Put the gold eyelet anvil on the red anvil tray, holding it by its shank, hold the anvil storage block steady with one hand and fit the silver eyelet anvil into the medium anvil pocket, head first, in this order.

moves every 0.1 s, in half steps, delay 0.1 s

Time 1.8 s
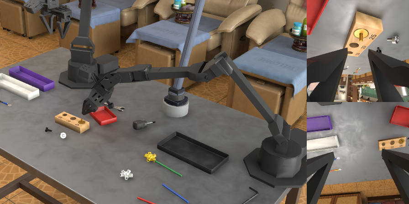C528 R415645645500600501575500434066 L444698601438576519467497406029

L498492501
L495500496501498502500
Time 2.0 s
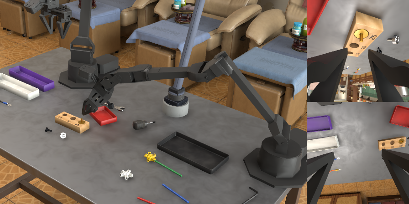C528 R415645645500600501575500434066 L444698601438576519467497406029

L491512494503498503496
L481516493505496504500
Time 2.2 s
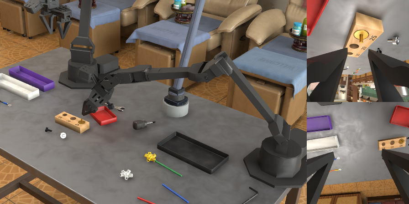C528 R415645645500600501575500434066 L444699601438576519467497406029

L472514495507496506497
L470508496
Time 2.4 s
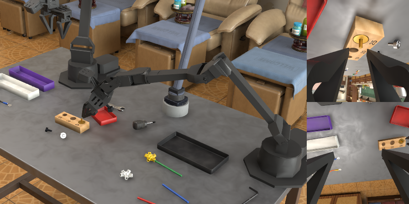C528 R415645645500600501575500434066 L443702601438576519467498405022

L470494502
L478486504502500507493
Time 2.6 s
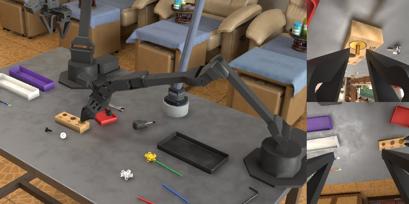C528 R415645645500600501575501434066 L442705600438576519468498405022

L484480506
L488476505503500505494
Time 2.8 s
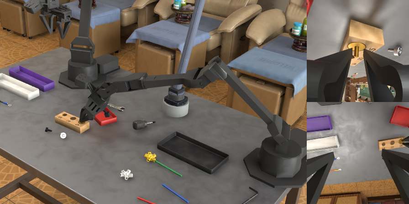C528 R415645645500600501575501434066 L441706601438576520468498405015

hold
L491476504503500505497
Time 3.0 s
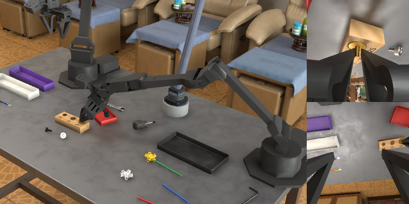C528 R415645645500600501575501434066 L440706601438576520468499405008

hold
hold
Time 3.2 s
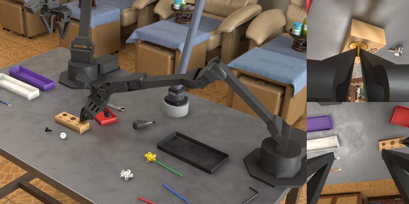C528 R415645645500600501575501434066 L440706601438576520468499405005

L491476504502500507497
hold
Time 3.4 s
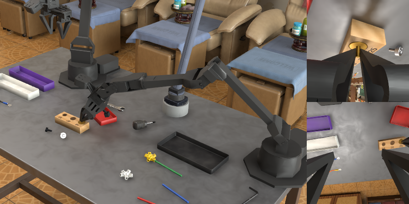C528 R415645645500600501575501434066 L440706601438576520468499405005

hold
L491476502
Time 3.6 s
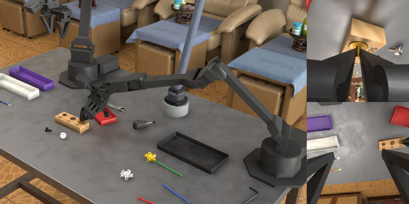C528 R415645645500600501575501434066 L440706601437575520468499405005

L493476502501500504500
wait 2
R503512482501490502500 L489448501502500507500
R506532464505478504494 L485422502504500509500
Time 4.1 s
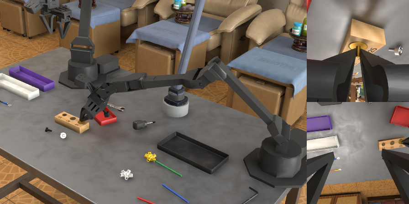C528 R415645645500600501575501434066 L440706601438576520468499405005

R510552434507464504500 L485408502
R515564415509454505493 L488402505
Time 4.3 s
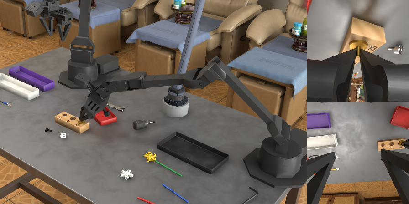C528 R416648642499600503579502439060 L440705601438576520468499405005

R518570403509450505500 L506404516504506509500
R520570398509448505496 L525404536502516509500
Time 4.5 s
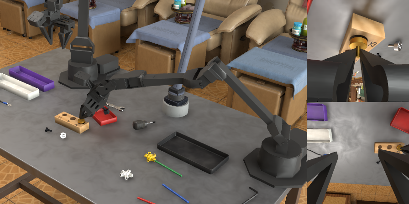C528 R417654636498600506586505450056 L440703601439577519468499405005

R518570395509446505500 L549410563502530509500
R514570394510446503496 L569430589502540509500
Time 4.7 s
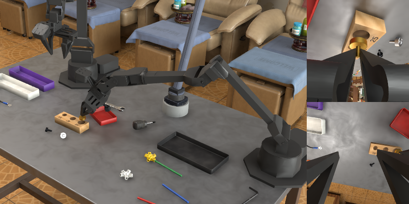C528 R419660628496599510593507464052 L442700602439577522464498407005

R516568396512446501500 L577448604504544509500
R515566398512448501496 L576462602506540510500
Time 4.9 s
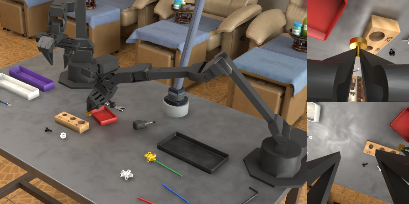C528 R420667620494599513597509479048 L448699609443577528453497412005

R517566401513448499500 L560484576506530508500
R517568401513448499496 L539502546507518506500
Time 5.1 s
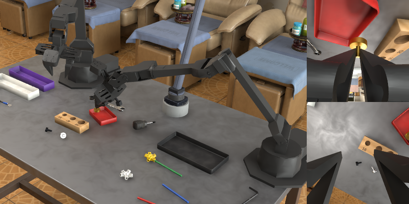C528 R421673612492598517599509494044 L454701617446577535443497418005

R515568398513448497500 L518496519505508505500
R514568396515448498497 L503480505
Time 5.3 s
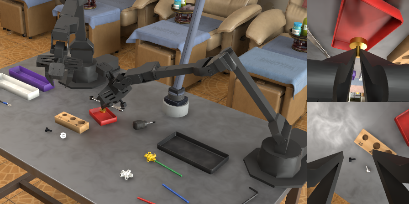C528 R423679605490597520599508510040 L458705621449577538438498421005

R518568397515450498500
R520568404514454495500
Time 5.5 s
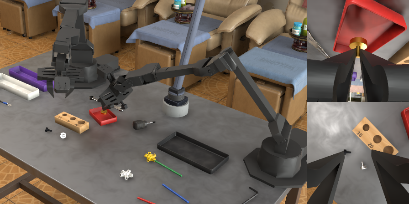C528 R424686597488596523597506525037 L459706621449577538438498421005

R522566419511460497500
R520562435509468496500
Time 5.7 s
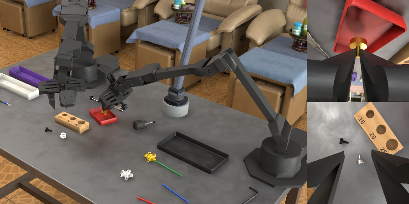C528 R426692590486595526593503538037 L459706621449577538438498421005

R514554450505478497500
R510546461501484498500
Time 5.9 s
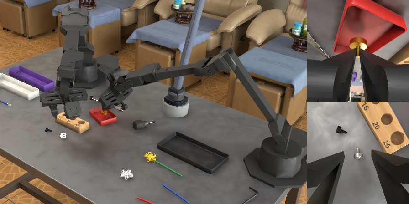C528 R427698585484595528589501546037 L459706621449577538438498421005

R505526474
R503508482
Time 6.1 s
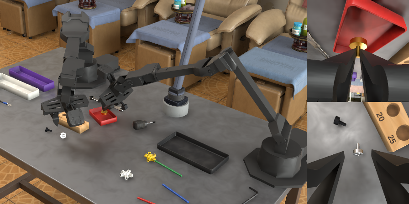C528 R428703583484594529587499549037 L459706621449577538438498421005

hold
hold
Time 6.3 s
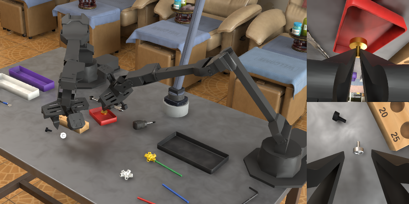C528 R428704582484594529587499550037 L459706621449577538438498421005

R502506492496504499500 L492476500504500507504
R500522494498508499500 L490490497
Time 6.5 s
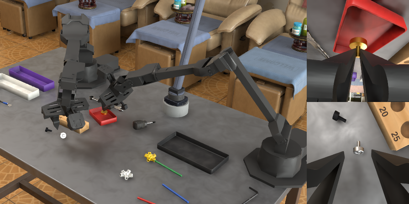C528 R428704582484594529587499550037 L459706621449577538438498421005

R499536496499512498500 L486496496
R498540499499510498500 L487502494
